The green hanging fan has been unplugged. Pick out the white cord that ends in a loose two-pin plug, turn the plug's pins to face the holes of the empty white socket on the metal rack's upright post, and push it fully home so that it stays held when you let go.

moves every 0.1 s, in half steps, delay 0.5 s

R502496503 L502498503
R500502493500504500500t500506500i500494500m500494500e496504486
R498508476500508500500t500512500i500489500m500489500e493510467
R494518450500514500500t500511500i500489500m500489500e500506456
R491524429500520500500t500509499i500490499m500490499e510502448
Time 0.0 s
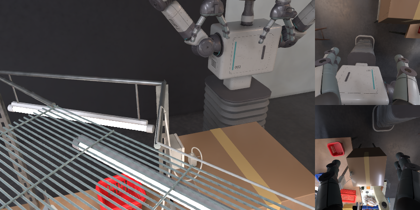C530 R548585533500600500597500526126t500425646i512574647m488574647e501557609 L625595551500600500403500474126t500575645i512426647m488426647e704556600

R487532413498526501500t500507500i500489500m500489500e509508435
R485540402498532501500t500506500i500489500m500489500e515508427
R485542398498536501500t500506500i500488500m500488500e523506427
R484544396498536501500t500506500i500489500m500489500e524514422
R485546398497536499500t500507500i500489500m500489500e523520420
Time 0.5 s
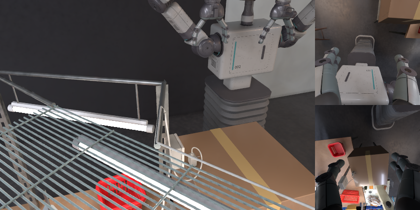C530 R547588526500600501598500518109t500437646i512562647m488562647e500558604 L625595551500600500403500474126t500575645i512426647m488426647e703556600

R484548401497540499500t500508500i500488500m500488500e522530418
R483550399498542501500t500509500i500495500m500495500e529528419
R484556401498544501500t500509500i500495500m500495500e533536417
R486556404497546499500t500509500i500497500m500497500e535538420
R485564405497550499500t500509500e539546420
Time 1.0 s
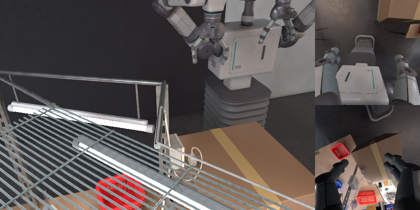C530 R543600499500600501599500489083t500446646i512546647m488546647e505560585 L625596551500600500403500474126t500575645i512426647m488426647e704556600

R486564411497552499500t500505499i500493499m500493499e538552422
R485572414498558501500t500518496i500483497m500483497e541562423
R485578421498564501500t500504499i500497499m500497499
R487584434498566501500t500498501i500505501m500505501
R489584449498566501500
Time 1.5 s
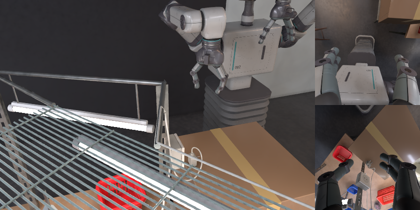C530 R538615472500600501587500451060t500459646i512536647m488536647e513568564 L625596551500600500403500474126t500575645i512426647m488426647e704556600

R493572467497558499500
R494554485497546499500
R496536498498532501500
R501520502498520501500
R502508503
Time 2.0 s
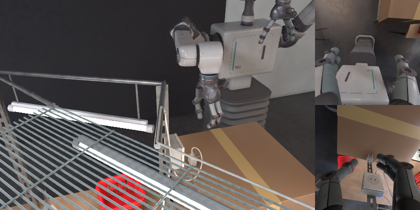C530 R534636451500600501548501412048t500467645i512531646m488531646e523583546 L625596551500600500403500474126t500575645i512426647m488426647e704556600

R502502503500504500500
hold
hold
hold
hold
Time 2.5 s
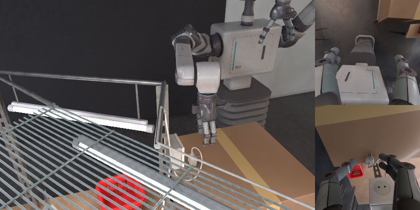C530 R533648447500600500517500402054t500464646i512535647m488535647e525589542 L625595551500600500403500474126t500575645i512426647m488426647e704556600

hold
R501494506
R502492508
R503492510
hold
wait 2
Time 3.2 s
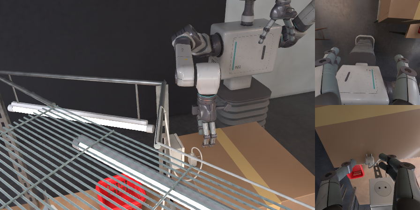C530 R533649447500600500517500401054t500464646i512535647m488535647e525590542 L625595551500600500403500474126t500575645i512426647m488426647e704556600

R506510503
R511524503
R513542502500496500500
R511552503
R504556502498494501500
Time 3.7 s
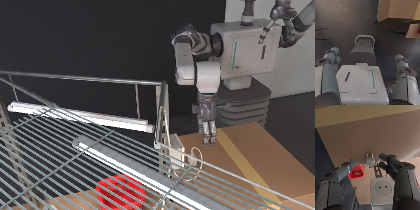C530 R533648447500600500517500401054t500464646i512535647m488535647e525589542 L625595551500600500403500474126t500575645i512426647m488426647e704556600

R493552500498494501500
R476542498
R462530494499498498500
R458516494
R463506496
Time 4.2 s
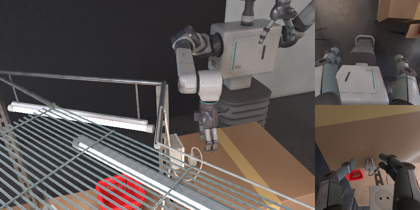C530 R535657447500600500519500402054t500464646i512535647m488535647e525591541 L625595551500600500403500474126t500575645i512426647m488426647e704556600

R473498497
R484496500
R492494502
hold
hold
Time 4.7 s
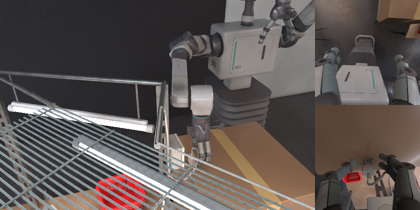C530 R528667445500600500522500402054t500464646i512535647m488535647e523597540 L625595551500600500403500474126t500575645i512426647m488426647e704556600

hold
hold
R498498501t500506500i500494500m500494500
R497500499t500512500i500489500m500489500
R500500500t500513500i500488500m500488500
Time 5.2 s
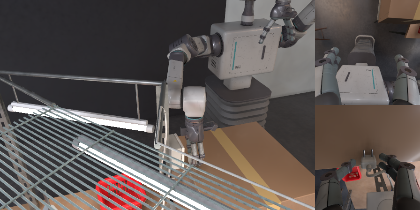C530 R523668444500600500522500402054t500464646i512535647m488535647e522599539 L625595551500600500403500474126t500575645i512426647m488426647e704556600

R501498502t500506500i500495500m500495500
Rt500505499i500496499m500496499
Rt500511497i500491498m500491498
Rt500515495i500488497m500488497
R501494506m500488497
R503488505500496500500i500489497
R507482505500490500500t500514495
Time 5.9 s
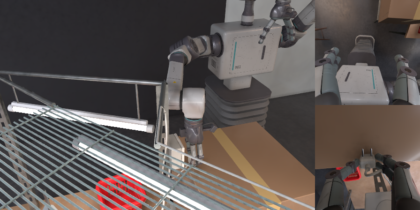C530 R523668443500600500522500402034t500474646i512525647m488525647e523601538 L625595551500600500403500474126t500575645i512426647m488426647e704556600

R518482508500464500500
R528486512498436501500e499496498
R530490513498416501500
R526494513501412502500
R525496511501408502500
R524496509500408500500
R521496509500406500500
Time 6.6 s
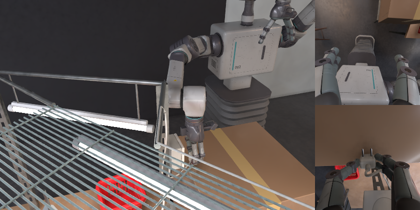C530 R524666444501600500532500405031t500476646i512524647m488524647e523600539 L625595551500600500403500474126t500575645i512426647m488426647e704556600

R519494510500408500500
R517496509500408500500
R514496508500406500500
R510496506500406500500e499514498
R506496506500408500500
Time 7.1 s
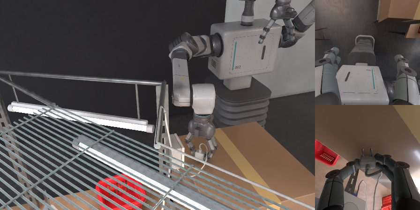C530 R530666445500600500590500457031t500476645i512524647m488524647e522597540 L625595551500600500403500474126t500575645i512426647m488426647e704556600

R503496505500406500500
R502496503500406500500
R502496503498408501500
R502496503498406501500
R502496503500408500500
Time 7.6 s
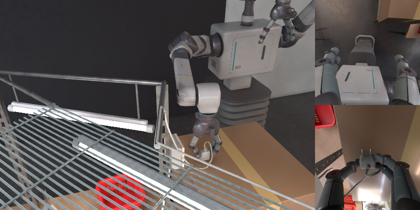C530 R534666446500600500592500538031t500476645i512524647m488524647e522597540 L625595551500600500403500474126t500575645i512426647m488426647e704556600

R503500505500412500500
R502506503500434500500
R502510503500462500500
R502508503500484500500
hold
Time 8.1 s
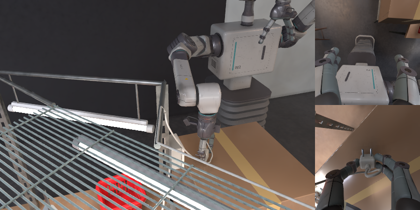C530 R534666446500600500532500595031t500476645i512524647m488524647e521598540 L625595551500600500403500474126t500575645i512426647m488426647e704556600

hold
hold
hold
R500494504499498503500t500512496i500491497m500490497
R500494504499498505500t500504499i500497499m500497499
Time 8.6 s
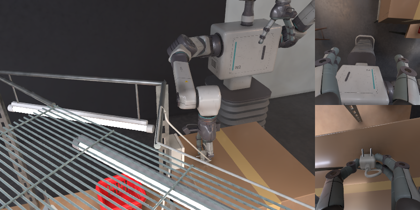C530 R534668446500600500484500599031t500476645i512524647m488524647e521600540 L625595551500600500403500474126t500575645i512426647m488426647e704556600

R503494505499500505500t500494500i500505500m500505500
R506496506499500505500t500491500i500508500m500508500e504506495
R507494505498500513500t500491500i500508500m500508500
R506496506496500521500i500505500m500505500
R510496506494500529500t500498500m500502500
R513496506490500535500
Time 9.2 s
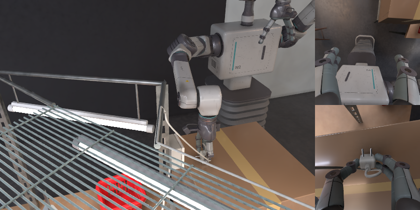C530 R534668446498600499483500599032t500475646i512525647m488525647e521599540 L625595551500600500403500474126t500575645i512426647m488426647e704556600

R513496506485502538500t500501500
R511496507480502537500
R509498508476502535500e518476503
R509498508477504532500e515490498
R508498507480504530500e517502493
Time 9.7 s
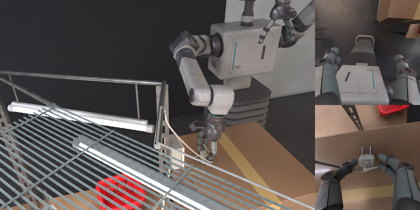C530 R535668447481598496483501599049t500466646i512532647m488532647e523596540 L625595551500600500403500474126t500575645i512426647m488426647e704556600

R509496504485504527500e513514490
R507498505490504519500e510518490
R505496504495502512500e508514491
R504494502499500505500
R502496503499500503500
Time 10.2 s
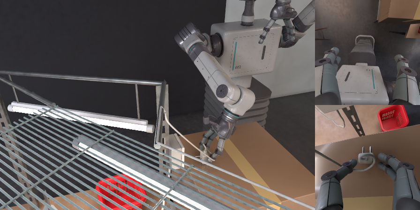C530 R537668447451585480483514598049t500467646i512532647m488532647e528588541 L625595551500600500403500474126t500575645i512426647m488426647e704556600

hold
hold
R502496503
hold
hold
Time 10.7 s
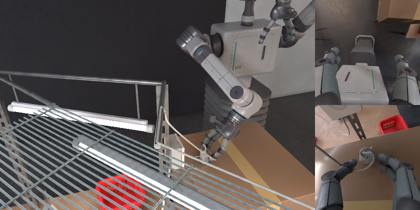C530 R538668447441577476483518597049t500467646i512532647m488532647e530590540 L625595551500600500403500474126t500575645i512426647m488426647e703556600

R502498503
hold
hold
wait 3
R498498501500504500500t500506500i500494500m500494500
R497502499500506500500t500511500i500489500m500488500e504520491
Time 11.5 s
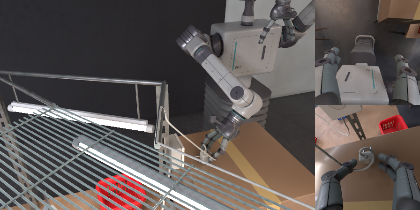C530 R537668447440577476483518597049t500467646i512532647m488532647e530590540 L625595551500600500403500474126t500575645i512426647m488426647e704556600

R497502499t500512500i500488500m500488500
Rt500504499i500497499m500497499
Rt500516494i500488496m500488496
Rt500528488i500478492m500478492
Rt500535483i500472489m500473489
Rt500531486i500474491m500475491
Rt500524490i500479493m500480493
Ri500480493m500481493
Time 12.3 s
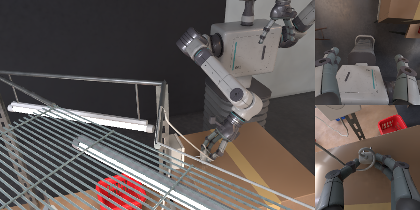C530 R537669447440577477486518597033t500474646i512524647m488524647e530592539 L625595551500600500403500474126t500575645i512426647m488426647e703556600

Rt500526489i500477492m500478492
Rt500523491i500479493m500480493
R502494503t500526489i500477492m500478492
R501480502t500529486i500474490m500475490
R497460499t500528487i500475491m500476491
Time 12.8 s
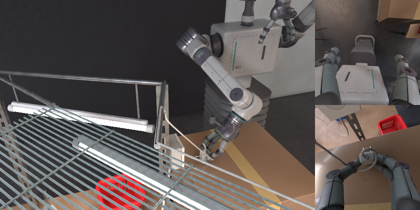C530 R537669447440577477486518597028t500478644i512524647m488523647e530592539 L625595551500600500403500474126t500575645i512426647m488426647e703556600

R490438490502500499500t500522491i500479493m500480493
R482428480504498500500
R474430471506496499500t500524490i500478492m500479492e508510493
R468436468506496499500t500527488i500475491m500476491e506522487
R462454471506496499500t500530485i500473489m500474489e505528485
R468466477504498500500t500531485i500472489m500473489e513524486
R474480487503498501500e509520488
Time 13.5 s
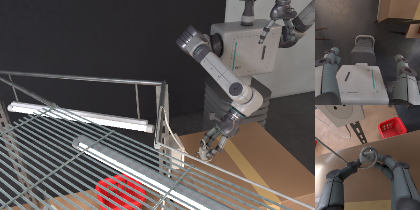C530 R535662445440577478486517598028t500479644i512524647m488523647e530590540 L625595551500600500403500474126t500575645i512426647m488426647e703556600

R485486495
R491490501
R498494504
hold
hold
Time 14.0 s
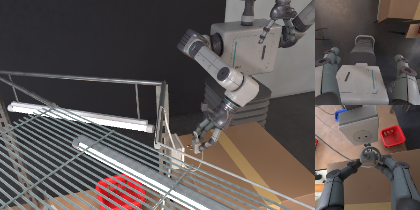C530 R527649437442579481483511598028t500479644i512524647m488523647e531593538 L625595551500600500403500474126t500575645i512426647m488426647e703556600

hold
hold
R502496503
R500496500
R497498499500502500500
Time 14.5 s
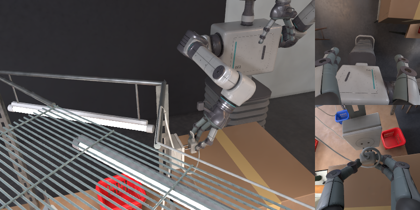C530 R525647436442579481482511598028t500479644i512525647m488523647e531594538 L625595551500600500403500474126t500575645i512426647m488426647e704556600

R495498499
R494498497502500499500e508522491
R492498498
R491498501
R489496502
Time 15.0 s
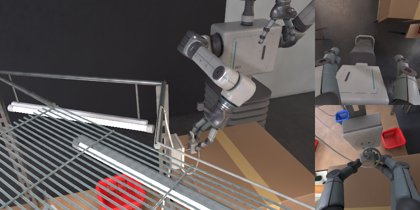C530 R524648436442579481482511598028t500479644i512525647m488523647e531594538 L625595551500600500403500474126t500575645i512426647m488426647e704556600

R489494502
R489494502
R491494501
R491496501
R486496499
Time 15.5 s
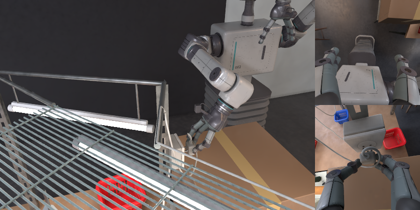C530 R522648434442580482483510598028t500479644i512525647m488523647e532597537 L625595551500600500403500474126t500575645i512426647m488426647e704556600

R483494498
R480494498 L499498503
R480496498
R481494499
R478494499
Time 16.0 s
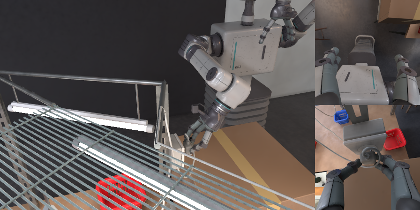C530 R520648434442580482483510598028t500480644i512525647m488524647e532598536 L625595551500600500403500474126t500575645i512426647m488426647e704556600

R473494497
R470494496
R465496495
R462496494
R456496495
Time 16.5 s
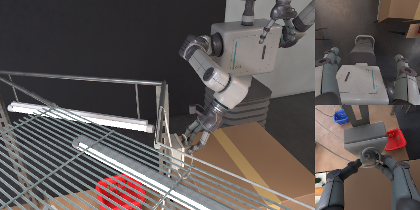C530 R518648433443580482483510598028t500480644i512525647m488524647e532598536 L625595551500600500403500474126t500575645i512426647m488426647e703556600

R453496495
R454494496
R450494497
R445494497e502500499
R491500505499500498500e504498500
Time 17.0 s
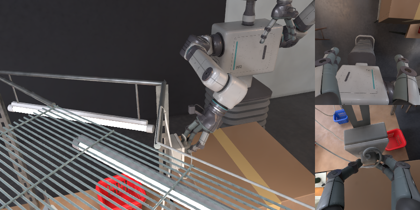C530 R518648433443581483483509598028t500481644i512527647m488525647e532599536 L626595552500600500403500474126t500575645i512426647m488426647e704556600

hold
hold
R488500503499498503500 L500498504
hold
R489500504
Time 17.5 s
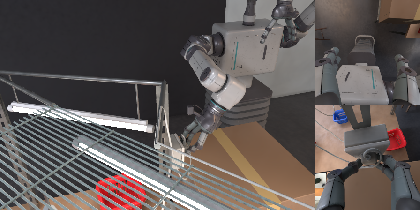C530 R517648432444581483483509598028t500481644i512527647m488525647e533599536 L627595552500600500403500474126t500575645i512426647m488426647e703556600

hold
hold
R483500503
R479500503
R475500501
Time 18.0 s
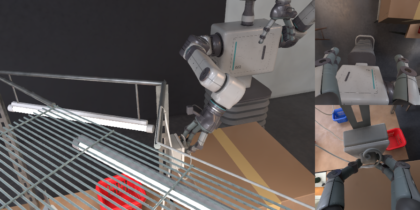C530 R517648433445581483483509598028t500481644i512526647m488524647e533599536 L625595551500600500403500474126t500575645i512426647m488426647e703556600

R470500501
R468500500
R467500498 L494498501
hold
R465500499
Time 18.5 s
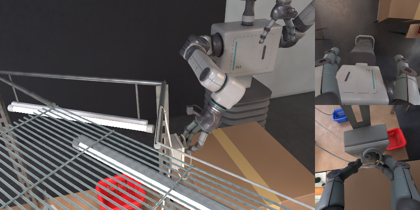C530 R517648433445582483483509598028t500481644i512526647m488524647e533599536 L625595551500600500403500474126t500575645i512426647m488426647e703556600

hold
hold
R479500503
R490500506 L492498502
R495500507
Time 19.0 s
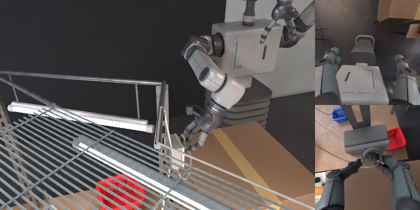C530 R517648433445582483483509598028t500481644i512526647m488525647e533600535 L626595552500600500403500474126t500575645i512426647m488426647e704556600

R499500510
R498500508
R498500508498500501500 L500496504
R500500507 L502498503
L502498503
R501500506
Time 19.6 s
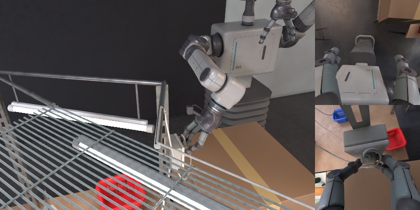C530 R517648433444581483483509598028t500480644i512526647m488524647e532598536 L625596551500600500403500475126t500575645i512426647m488426647e703556600

hold
R503498505
hold
R506498506
hold
hold
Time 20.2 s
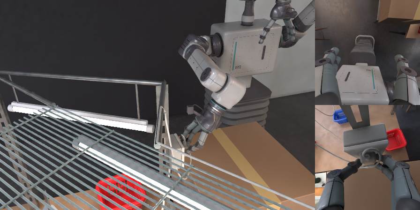C530 R517648433444581483483509598028t500480644i512525647m488524647e532598536 L625595551500600500403500474126t500575645i512426647m488426647e704556600

R503498505t500526487i500475490m500476490
Rt500507497i500491497m500493497
Rt500485501i500510499m500512499
Rt500477501i500518499m500519499
R505498504t500475501i500520499m500521500
R510496506t500486500i500512500m500512500
R518494508t500496500i500504500
R528490512
R538484515501500497500e506502499
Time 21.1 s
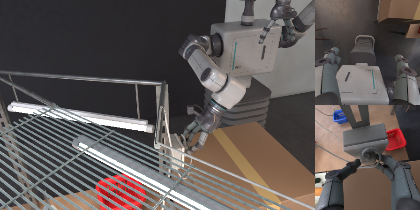C530 R517649433444581483483509598037t500474645i512529647m488527646e532598536 L625595551500600500403500474126t500575645i512426647m488426647e704556600

R547478517501500495500e507504496
R544472516503500489500e507506496
R538466515504500484500e510504497
R536460514505500481500e511506496
R531458514503500482500e511500496
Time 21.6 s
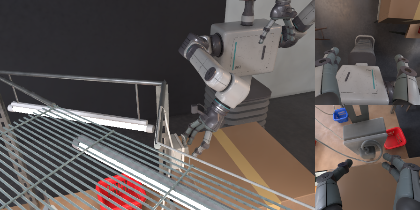C530 R521648434444581482483510598071t500456645i512544646m488543646e532597536 L625595551500600500403500474126t500575645i512426647m488426647e704556600

R524464514502500487500e508502498
R516470512e510502497 L503498505
R509482508
R506492506500500500500
hold
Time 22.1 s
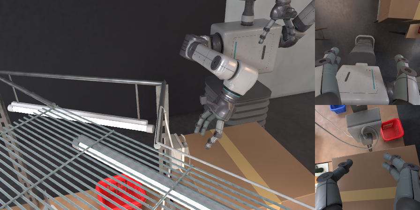C530 R532640437455588485484509598070t500456645i512544646m488543646e533597536 L625595551500600500403500474126t500575645i512426647m488426647e704556600

hold
hold
hold
hold
hold
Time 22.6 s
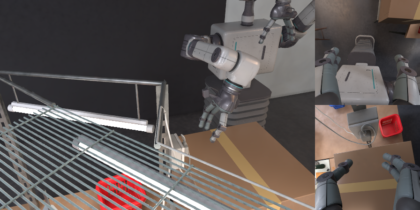C530 R535636438459590486484509598070t500456645i512544646m488543646e533596537 L625595551500600500403500474126t500575645i512426647m488426647e704556600

hold
hold
hold
hold
hold
